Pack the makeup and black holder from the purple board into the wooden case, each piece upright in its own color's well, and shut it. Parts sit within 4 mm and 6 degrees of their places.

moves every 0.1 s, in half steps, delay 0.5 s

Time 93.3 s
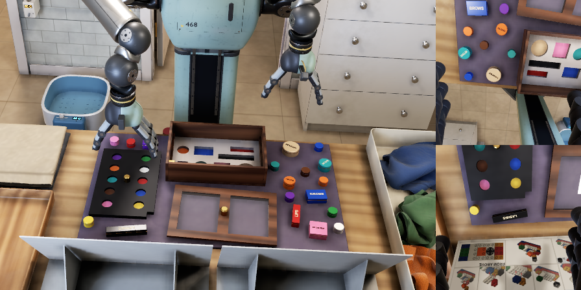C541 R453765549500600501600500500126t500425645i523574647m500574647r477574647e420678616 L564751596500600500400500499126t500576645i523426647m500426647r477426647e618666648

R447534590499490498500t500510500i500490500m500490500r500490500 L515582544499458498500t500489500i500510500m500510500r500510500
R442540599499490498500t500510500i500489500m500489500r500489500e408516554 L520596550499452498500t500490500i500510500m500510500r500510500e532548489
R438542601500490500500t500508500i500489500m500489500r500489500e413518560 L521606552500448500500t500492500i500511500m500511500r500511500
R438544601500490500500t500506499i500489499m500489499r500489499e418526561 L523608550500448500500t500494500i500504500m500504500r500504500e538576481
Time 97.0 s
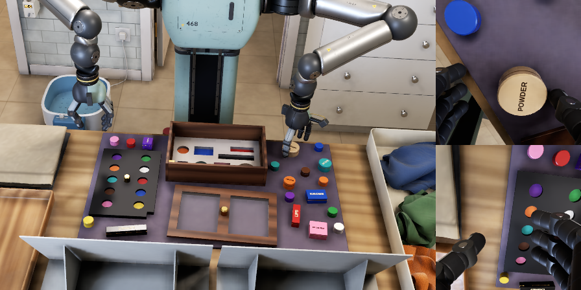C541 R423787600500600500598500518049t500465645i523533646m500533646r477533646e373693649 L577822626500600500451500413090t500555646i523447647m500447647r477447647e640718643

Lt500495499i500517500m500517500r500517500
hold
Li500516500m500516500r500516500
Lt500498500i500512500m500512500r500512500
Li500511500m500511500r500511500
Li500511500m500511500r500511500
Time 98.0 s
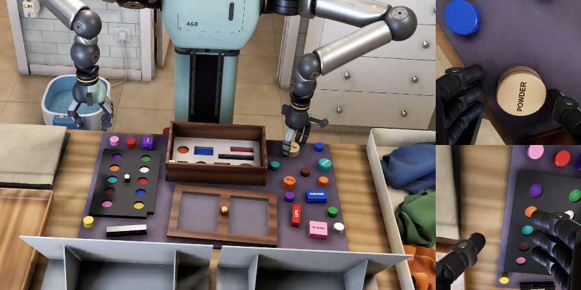C541 R423787600500600500598500518049t500465645i523533646m500533646r477533646e373693649 L576822626500600500451500413066t500551645i523467647m500467647r477467647e640719643

Lt500499500i500502500m500504500r500502500
Lt500498500m500505500
Lm500507499
Lt500496499
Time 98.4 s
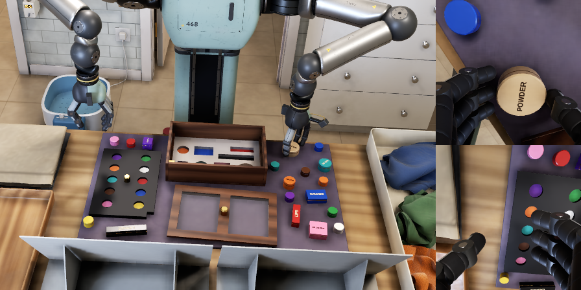C541 R423787600500600500598500518049t500465645i523533646m500533646r477533646e373693649 L576822626500600500451500413053t500550645i523480647m500480647r477480647e640719643

L498486501m500507498
L497462500498498501500t500495499
L496452498498494501500t500495500m500507497
L492460496500490500500
L488472494502488499500
R500500500 L487476492502488499500
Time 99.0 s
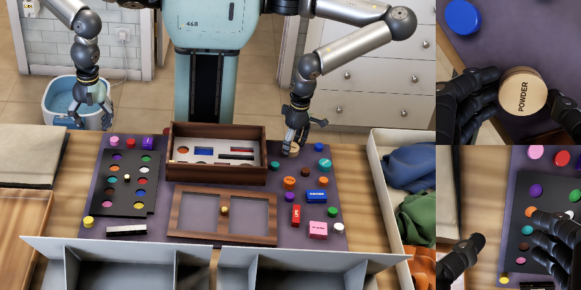C541 R423787600500600500598500518049t500465645i523533646m500533646r477533646e373693649 L576821626500600500451500413050t500550644i523482647m500482647r477482647e640718643

L487476492500488500500e494504489
L486474491500490500500e502538493
L483472490500484500500e495546486
L472464483499470498500e479504466
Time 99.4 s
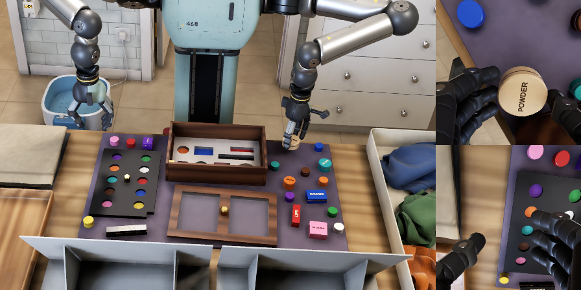C541 R423787600500600500598500518049t500465645i523533646m500533646r477533646e373693649 L575813625500600500457500410050t500550644i523482647m500482647r477482647e639714643

L458460474499460498500e464458449
L452464469500456500500e454440449
L451472472500456500500e454436455
L452476473500456500500e448438457
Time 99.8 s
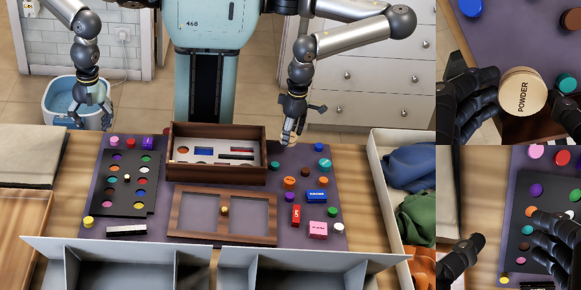C541 R423788600500600500598500518049t500465645i523533646m500533646r477533646e373693649 L572808623500600500464500407050t500550644i523482647m500482647r477482647e639717641

L454480472500456500500e447442462
L456486471498456501500e450458467
L454490469498456501500e452478466
L453494470500456500500e449480466
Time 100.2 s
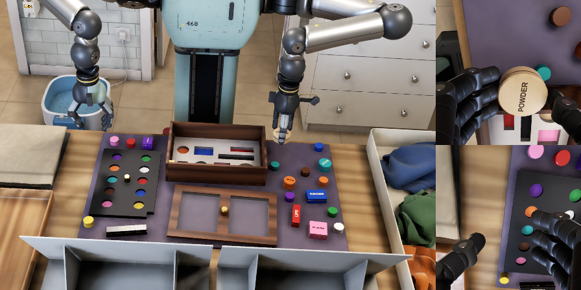C541 R423788599500600500598500518049t500465645i523533646m500533646r477533646e373693649 L562800616500600500497500400050t500550644i523482647m500482647r477482647e629708630

L452500473500456500500e443476468
L454506472498456501500e447488470
L454514472498456501500e450506467
L455528474500458500500
